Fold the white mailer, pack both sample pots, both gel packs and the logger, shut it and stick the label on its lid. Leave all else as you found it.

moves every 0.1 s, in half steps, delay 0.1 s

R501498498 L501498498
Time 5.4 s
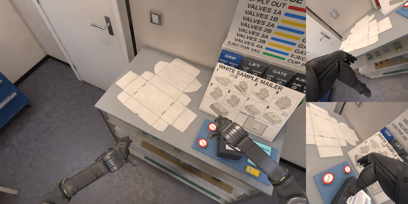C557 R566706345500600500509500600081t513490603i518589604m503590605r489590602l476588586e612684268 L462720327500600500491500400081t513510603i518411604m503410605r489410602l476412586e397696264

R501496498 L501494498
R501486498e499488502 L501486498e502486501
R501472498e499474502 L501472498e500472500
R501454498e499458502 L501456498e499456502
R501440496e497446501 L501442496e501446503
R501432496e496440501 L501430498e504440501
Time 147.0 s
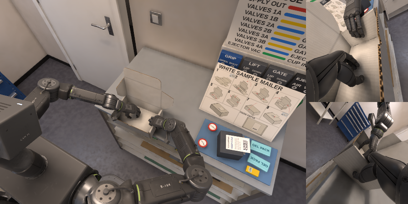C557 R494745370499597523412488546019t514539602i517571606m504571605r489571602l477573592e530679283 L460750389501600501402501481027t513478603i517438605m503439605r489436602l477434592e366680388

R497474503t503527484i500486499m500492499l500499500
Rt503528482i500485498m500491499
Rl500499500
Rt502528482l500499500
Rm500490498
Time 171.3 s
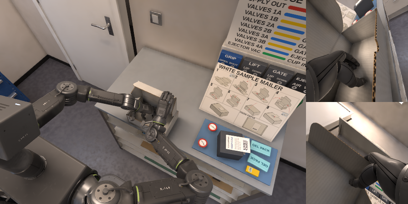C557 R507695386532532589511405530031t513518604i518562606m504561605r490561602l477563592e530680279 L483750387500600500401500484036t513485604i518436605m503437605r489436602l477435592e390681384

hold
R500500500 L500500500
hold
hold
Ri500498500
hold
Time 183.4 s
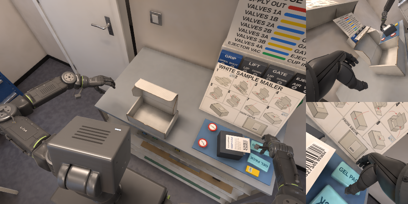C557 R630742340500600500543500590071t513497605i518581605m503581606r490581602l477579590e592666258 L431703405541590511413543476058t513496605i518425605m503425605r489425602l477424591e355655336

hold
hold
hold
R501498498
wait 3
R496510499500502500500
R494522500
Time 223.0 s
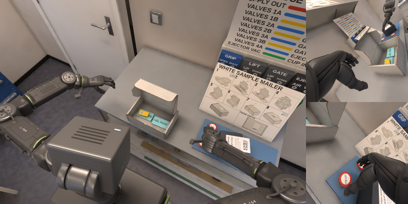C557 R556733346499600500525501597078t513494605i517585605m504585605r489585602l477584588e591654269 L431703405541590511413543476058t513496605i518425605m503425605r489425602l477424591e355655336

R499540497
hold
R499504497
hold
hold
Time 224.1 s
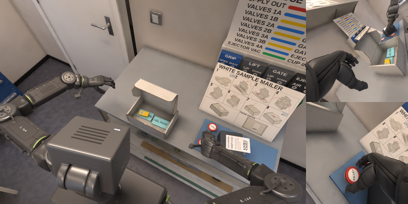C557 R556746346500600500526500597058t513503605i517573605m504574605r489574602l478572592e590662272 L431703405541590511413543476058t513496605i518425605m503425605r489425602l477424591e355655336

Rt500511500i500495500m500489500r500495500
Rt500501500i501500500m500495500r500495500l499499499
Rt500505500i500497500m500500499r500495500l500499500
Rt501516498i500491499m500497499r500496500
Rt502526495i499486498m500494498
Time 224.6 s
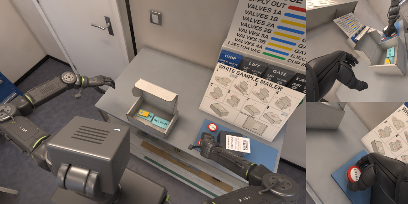C557 R556748346500600500526500597046t512509604i518567605m504567605r489563602l477564592e589664272 L431703405541590511413543476058t513496605i518425605m503425605r489425602l477424591e355655336

R501500498t502527494i499485497m500492498
Rt502527494i499483497m500490498r500499500l500499500
Ri500482497m500489498r500497500l500498500
hold
R501494498e500490506
R501472498
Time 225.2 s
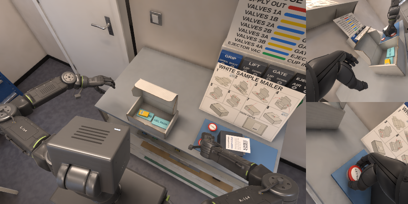C557 R556748346500600500526500597041t513512604i518565605m503566605r489560602l477561592e589664272 L431703405541590511413543476058t513496605i518425605m503425605r489425602l477424591e355655336

R501444498
R501416498r500497499
R497394497
R482384496e504440484
R460386494e501438496
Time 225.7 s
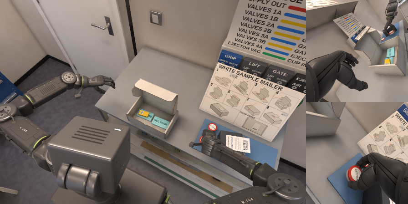C557 R556737346500600500526500597041t513512604i518565605m503566605r489559602l477561592e590657270 L431703405541590511413543476058t513496605i518425605m503425605r489425602l477424591e355655336

R424412498
R392444505
R366474511
R355494517e448504626
R351502518
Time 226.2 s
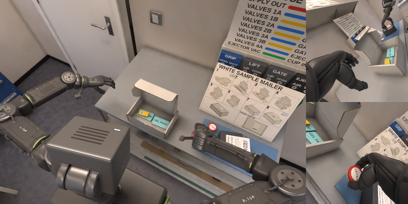C557 R541722347500600500526500597041t513512604i518565605m503566605r489559602l477561592e588650277 L431703405541590511413543476058t513496605i518425605m503425605r489425602l477424591e355655336

R351506522e418502636
R356508533e399494636
R363508548e382478631
R378510571e382478614
R392510591e387492595
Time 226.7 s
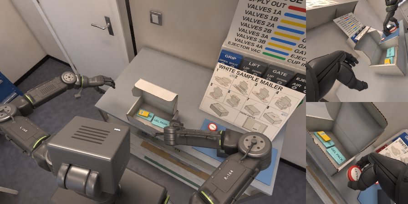C557 R513723353500600500526500597041t513512604i518565605m503566605r489559602l477561592e572650304 L431703405541590511413543476058t513496605i518425605m503425605r489425602l477424591e355655336

R407510604
R413512611
R425528611
R439548603
R461576584t501527493m501491498e432590524
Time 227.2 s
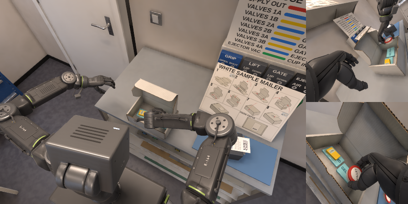C557 R493726373500600499526501597041t513512604i518565605m503566605r489559602l477561592e550651320 L431703405541590511413543476058t513496605i518425605m503425605r489425602l477424591e355654336

R481596559e456614505
R498594533e478618490
R505580515e486600486
R507552505e495568485
R506528500e496536492
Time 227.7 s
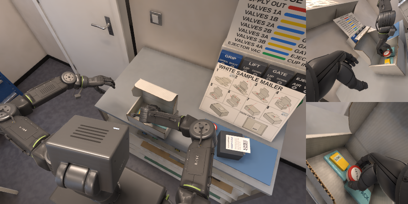C557 R488742385499600499526501597041t513512604i518565605m504566605r489559602l477561592e541670322 L431703405541590511413543476058t513496605i518425605m503425605r489425602l477424591e355655336

hold
hold
hold
R503500497
hold
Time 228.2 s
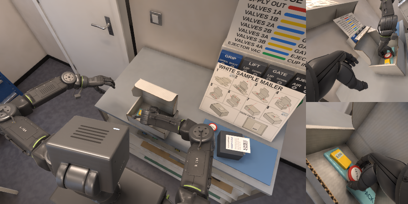C557 R488745386500600500525500597041t513512604i518565605m504566605r489559602l477561592e541674321 L431703405541590511413543476058t513496605i518425605m503425605r489425602l477424591e355655336

hold
Rt500514498i499491499m500495499r500499500
Rt500501500i500499500m500499500r500499500
Rt500499500i500501500m500501500r500501500l500501500
Rt500499500i500502500m500502500r500502500l500502500
Ri500502500m500503500r500503500l500503500
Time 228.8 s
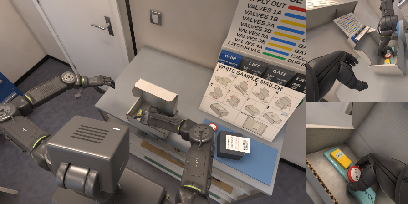C557 R488746386500600500525500597046t512509604i518567606m504567605r489559602l477562592e541675321 L431703405541590511413543476058t513496605i518425605m503425605r489425602l477424591e355655336

Rt500499500i500502500m500503500r500503500l500504500
Rt500493500i500508500m500508500r500513500l500512500
Rt500489500i500512500m500512500r500516501l500517497
Rt500487500i500514500m500514500r501516500l500516495
Rm500509500r501512500
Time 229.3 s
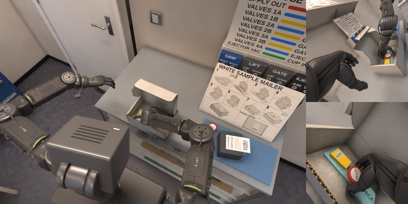C557 R488746386500600500526500597065t512500604i518578606m503578605r489575603l477578591e541675321 L431703405541590511413543476058t513496605i518425605m503425605r489425602l477424591e355655336

Rr500508499
Rr500504500
hold
hold
R499486496
R499462496
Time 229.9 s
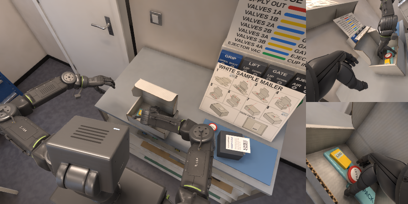C557 R488746386500600500526500597079t512494604i518585606m503585605r490585602l477582589e541675321 L431703405541590511413543476058t513496605i518425605m503425605r489425602l477424591e355655336

R498430487
R501402473
R513396447e550436493
R533410421e566418484
R555436397e585436465
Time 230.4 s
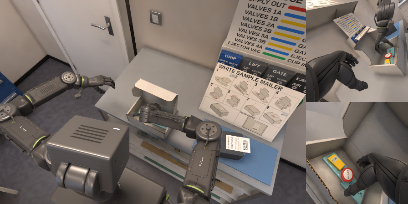C557 R489731381499600501526500597078t512494604i518585606m503585605r490585602l477582589e546668321 L431703405541590511413543476058t513496605i518425605m503425605r489425602l477424591e355655336

R572460384e595458450
R586476380e602474435
R594482383e602478424
R605486404
R617488441
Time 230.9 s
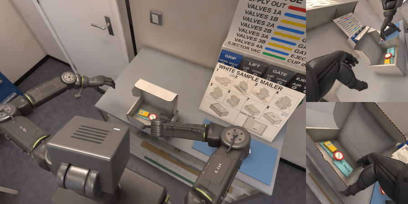C557 R504724360499600501525499597078t512494604i518585606m503585605r490585602l477582589e564659311 L431703405541590511413543476058t513496605i518425605m503425605r489425602l477424591e355655336

R630492477
R636492507e571474411
R640494524e559476419
R640494532e546478425
R641492534e537480435
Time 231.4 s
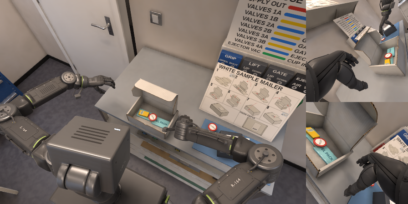C557 R529722358499600500525500597078t512494604i518585606m503585605r490585602l477582589e580655293 L431703405541590511413543476058t513496605i518425605m503425605r489425602l477424591e355655336

R639492534
R641492534
R638494536
R633506534
R621522529
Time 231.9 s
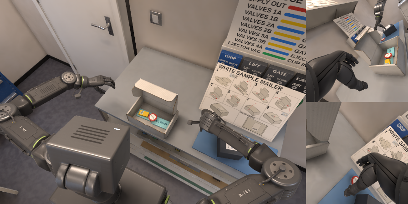C557 R556721365499600499525501597078t512494604i518585606m503585605r490585602l477582589e587652281 L431703405541590511413543476058t513496605i518425605m503425605r489425602l477424591e355655336

R599546521
R570572513e496530511
R541592504
R519602501
R507586498
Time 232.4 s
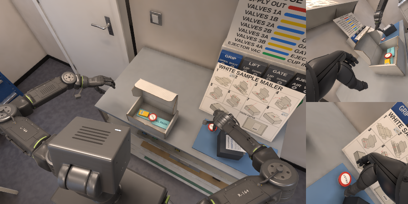C557 R572733369499600500525501597078t512494604i518585606m503585605r490585602l477582589e587656281 L431703405541590511413543476058t513496605i518425605m503425605r489425602l477424591e355655336

R501556496
hold
hold
hold
hold
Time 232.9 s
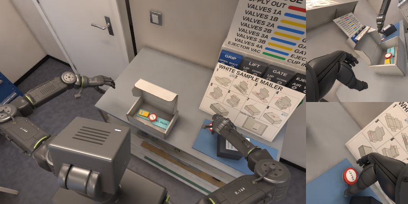C557 R573742369500600500525500597078t512494604i518585606m503585605r490585602l477582589e586662283 L431703405541590511413543476058t513496605i518425605m503425605r489425602l477424591e355656336

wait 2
R501512498t500506500i500496500m500495500r500495500l500494502
R500524500t500512500i500490500m500489500r500490500l500489503
R500532500t500512500i500490500m500489500r500489500l500488502
R499532497t500511500i500491500m500488500r500489500l499490500
R499524497t500512500i500490500m500488500r500489500
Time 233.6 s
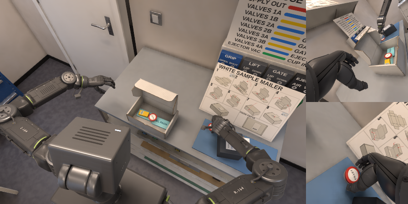C557 R573746369500600500526500597056t512506605i518574606m503574605r490574602l478568593e585664283 L431703405541590511413543476058t513496605i518425605m503425605r489425602l477424591e355656336

Rt500506500i500491500m500490500r500490500l499499499
Rt501500500i500498500m500500499r500496500l500502500
Rt501510499i499499499m500498499
Rt501522496i499494499m500496498
Rt502528494i499489499m500492499
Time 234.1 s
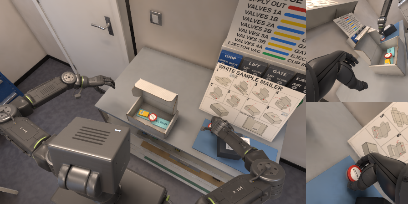C557 R573748369500600500526500597045t513511604i518569605m503568605r490565602l477567592e585666284 L431703405541590511413543476058t513496605i518425605m503425605r489425602l477424591e355656336

Rt501524494
Rt501524494i500483498m501487498r500497500l500496500
Rm501486497
Ri499483497
R501496498i499484497
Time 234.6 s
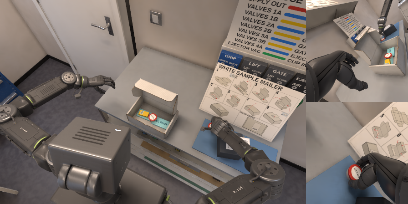C557 R573748369500600500526500597041t513515604i518569606m503568606r490563603l477563592e585666284 L431703405541590511413543476058t513496605i518425605m503425605r489425602l477424591e355656336

R501474498
R499448497
R499420497
R497400497e513442483
R489388494e513438483
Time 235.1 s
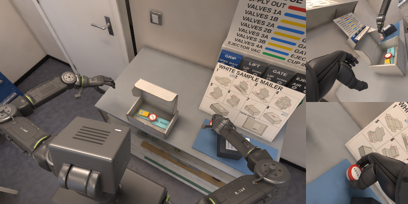C557 R573740369500600500526500597041t513514604i518568605m503567605r490562603l477563592e586663282 L431703405541590511413543476058t513496605i518425605m503425605r489425602l477424591e355656336

R471388492e507438486
R438408484t501525493i499486498m501489498
R405436474
R381464465
R369484463
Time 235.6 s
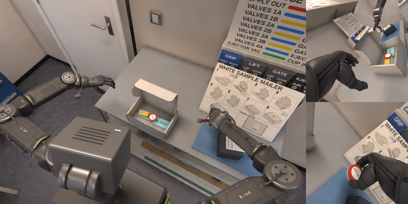C557 R563722367500600500526500597041t513514604i518568605m503567606r490562603l477563592e587652279 L431703405541590511413543476058t513496605i518425605m503425605r489425602l477424591e355656336

R364498459e480504542
R362504458e474508552
R360504457e469506561
R362504458500500500500
R362504458
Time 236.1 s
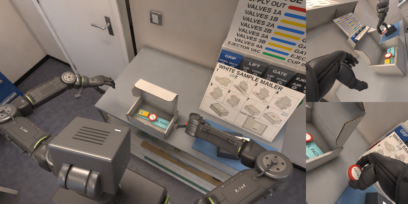C557 R536722360500600500526500597041t512514604i518568605m503568606r490562603l477563592e584653287 L431703405541590511413543476058t513496605i518425605m503425605r489425602l477424591e355656336

R361506462e435496589
R364508482e415468605
R371512508e390452613
R391518547e388466602
R414524577e403504579
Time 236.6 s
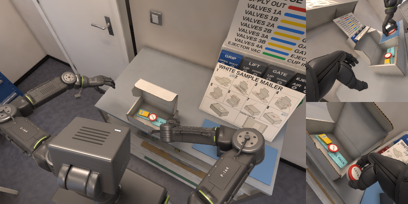C557 R509724356500600500526500597041t512514604i518568605m503568606r490562603l477563592e571651305 L431703405541590511413543476058t513496605i518425605m503425605r489425602l477424591e355656336

R449538599
R478556601
R501576585
R509590563
R510586538e482584502
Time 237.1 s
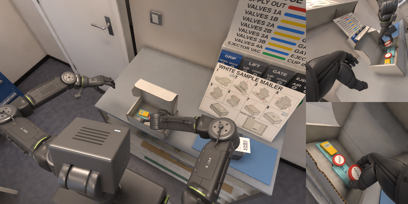C557 R501734374500600499526501597041t512515604i518568605m503568606r490562603l477563592e555656317 L431703405541590511413543476058t513496605i518425605m503425605r489425602l477424591e355657335

R508572518
R507548505
hold
R505510498
hold
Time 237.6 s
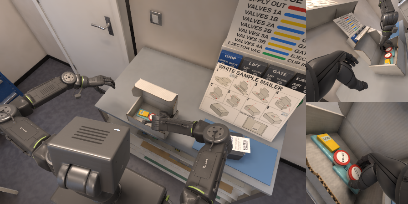C557 R502745378500600500526500597041t512515604i518568605m503568606r490562603l477563592e553667317 L431703405541590511413543476058t513496605i518425605m503425605r489425602l477424591e355656336

Rm500488497r500499499
hold
Rt501519496i499489499m500491498r500499500
Rt500507499i500496500m501497500r500500501
Rt500499500i500501500m501501500r500501501l500501500
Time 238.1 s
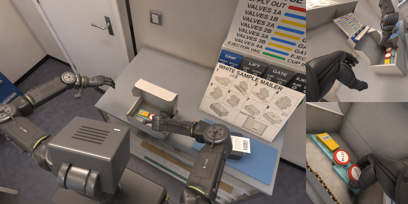C557 R502746378500600500526500597041t512514604i518568605m503567605r490562602l477563592e553668317 L431703405541590511413543476058t513496605i518425605m503425605r489425602l477424591e355656336

Rt500499500i500501500m501501500r500502500l500502500
Rt500499500i500502500m500502500r500503500l500503500
Rt500499500i500502500m500502500r500503500l500503500
Rt500494500i500505500m500506500r500507500l500507500
Rt500491500i500507500m500507500r500510499l500509500
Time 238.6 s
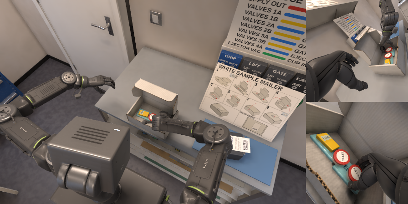C557 R502746378500600500526500597048t512511604i518571606m504571606r489566603l477566592e553668317 L431703405541590511413543476058t513496605i518425605m503425605r489425602l477424591e355656336

Rt500494500i500504500m500504500
Ri499500500m500500499
Rl500502499
hold
R501494498i500499500
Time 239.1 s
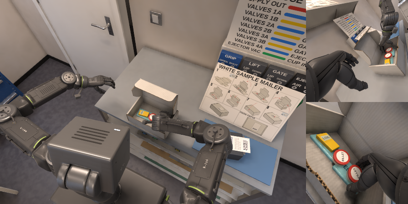C557 R502746378500600500526500597059t512504604i517575606m504575605r489575602l477574592e553668317 L431703405541590511413543476058t513496605i518425605m503425605r489425602l477424591e355656336

R499476496
R499452491
R494424475
R491408454e527442491
R493406427e533430486
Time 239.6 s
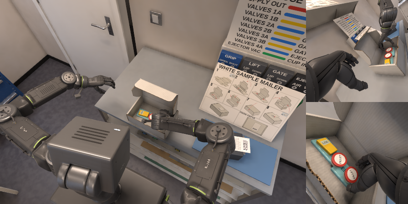C557 R501738376500600500526500597058t512504604i517575606m504575605r489575602l477574592e555665317 L431703405541590511413543476058t513496605i518425605m503425605r489425602l477424591e355656336

R503416403e537416480
R528436389500498500500e552424464 Le501504503
R553448385503496499500e569438444
R573452399511488498500e586456421
R582448415518480498500e593460402
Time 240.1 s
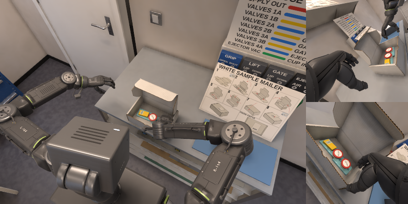C557 R505724358500600502524498597058t512504604i517575606m504575605r489575602l477574592e564651311 L431703405541590511413543476058t513496605i518425605m503425605r489425602l477424591e355656336

R583446437525472496500e594474388
R579444454529470498500e593486374
R579444469531468496500e586492363
R582446479530466498500e575494353
R591450491530466498500e565494345
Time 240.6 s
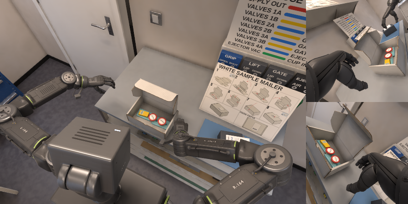C557 R521713349500598520506480598058t512504604i517575606m504575605r489575602l477574592e582646289 L431703405541590511413543476058t513496605i518425605m503425605r489425602l477424591e355656336

R596452499532464501500e553508338
R604454506531464503500
R610456513530464505500
R613454516530464505500
R609458516530466507500
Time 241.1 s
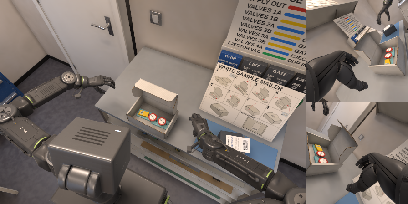C557 R540704350492592539483461590058t512504604i517575606m504575605r489575602l477574592e592646259 L431703405541590511413543476058t513496605i518425605m503425605r489425602l477424591e355656336

R579468512522476504500
R545482506514486503500
hold
R505496498502498501500
hold
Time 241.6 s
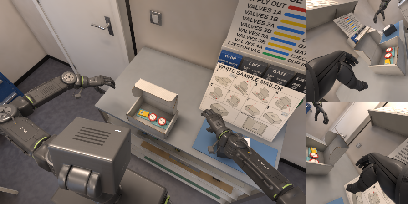C557 R552699353484587548472450582058t512504604i517575606m504575605r489575602l477574592e592647248 L431703405541590511413543476058t513496605i518425605m503425605r489425602l477424591e355656336

hold
hold
B500501500
B498509497
B496523492
B493537486
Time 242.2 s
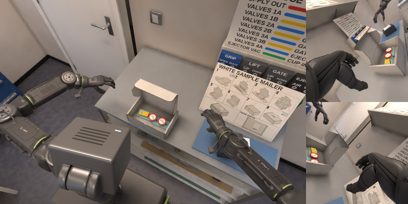C557 R552699353484586547473450582058t512504604i517575606m504575605r489575602l477574592e591647248 L431702405541591511413542476058t513496605i518425605m503425605r489425602l477424591e354656336

B492546483
B491547483
B492541486
B495528490
hold
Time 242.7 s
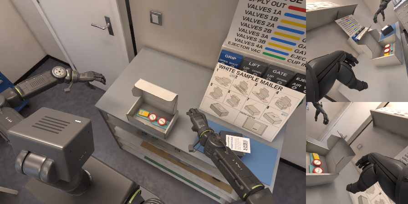C557 R534698354487587548477450584058t512504604i517575606m504575605r489575602l477574592e569647247 L416703414542590509412543481058t513496605i518425605m503425605r489425602l477424591e337656348

hold
hold
hold
hold
hold
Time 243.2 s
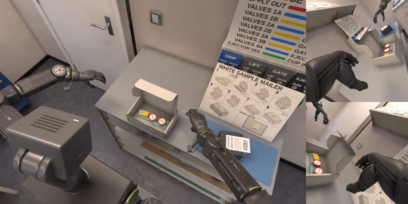C557 R535699354487586548478450584058t512504604i517575606m504575605r489575602l477574592e566647247 L417702414541591509411542482058t513496605i518425605m503425605r489425602l477424591e335656350

hold
hold
R503500497
hold
hold
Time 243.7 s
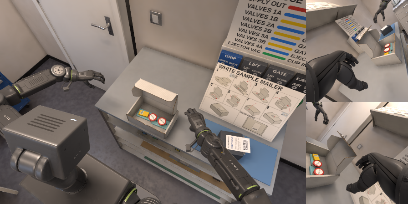C557 R533699354487587548478450584058t512504604i517575606m504575605r489575602l477574592e566647247 L416703414542590509411543482058t513496605i518425605m503425605r489425602l477424591e335656350

R497498501502498501500 L505498498501502498500
R496498518511492504500 L539494499502506488500
R494498534521484508500 L573490499503512475500
R496498541524480509500 L589488501505516470500
R496498539524480509500 L589490503505516470500
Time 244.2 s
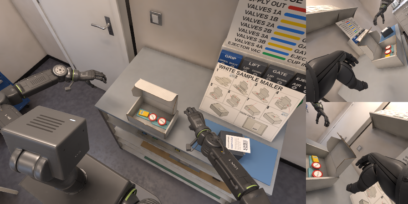C557 R532698357484584551475446580058t512504604i517575606m504575605r489575602l477574592e567650249 L420702414547588508413547485058t513496605i518425605m503425605r489425602l477424591e337657353

R496498535524482509500 L578490503504516472500
R493498538526480510500 L581490500505516468500
R492496546530478511500 L591490501505518463500
R493498553534476512500 L605490504505520457500e572614537
R493498559536474513500 L612490507506520455500e589626535
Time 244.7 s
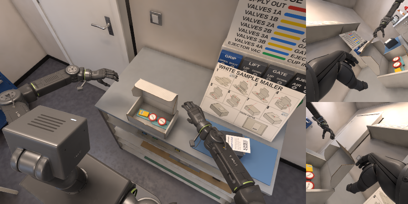C557 R531698365471573561468432566058t512504604i517575606m504575605r489575602l477574592e567663254 L438700415565576504424565496058t513496605i518425605m503425605r489425602l477424591e345666361

R487500559536476513500 L614492503505520457500e601628526
R478498560534478512500 L610492497506518462500e608616518
R466500553526484510500 L597494486504512472500e595594509
R456502544515490505500 L581498476502506482500e574572501
R448502536 L569502470e555554496
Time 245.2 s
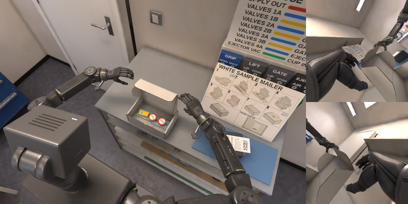C557 R527697378455556570466417544058t512504604i517575606m504575605r489575602l477574592e563676267 L461698415582556496444583508058t513496605i518425605m503425605r489425602l477424591e363689366

R444502531 L562504465e543544492
R453512517504498499500 L544510467503502497500e536542488
R466524500505496498500 L522522470506504496500e527544480
R475530482508494496500 L499528468508506495500e516544474
R477528468510492495500 L485528465509508493500e505538470
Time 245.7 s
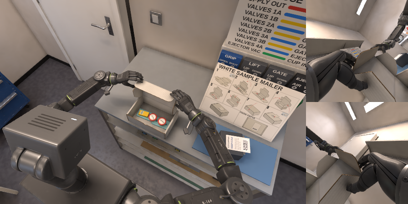C557 R518699383452552570465415539058t512504604i517575606m504575605r489575602l477574592e560681273 L472699410585553495448585510058t513496605i518425605m503425605r489425602l477424591e371698364

R476524461513490494500t501500500 L481526459511510493500
R476522459514488492500 L479524458513512494500
R476524459514488492500m500499501 L479526458513512494500t500502499m500501500
R476526459512488491500m500498501 L478528460513514494500t500497500i500503500m500503500r500505500l500505501e500530472
R478530462512486491500i500498500 L480530461513514494500t501492500i500505500r500501500e502530471
